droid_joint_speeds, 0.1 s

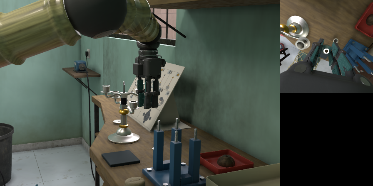R joints 115 35 69 97 -71 -82 -131, 772 -112 1002, 1 -1 -100, 13 -99 1, 26. Torso joints 561. Camera 282 -1122 1259, 41 89 -20, 91 -41 1

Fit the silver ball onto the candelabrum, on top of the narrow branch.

[0.19, -0.16, 0.09, 0.02, 0.24, -0.03, 0.36, 0.82, 0.000]
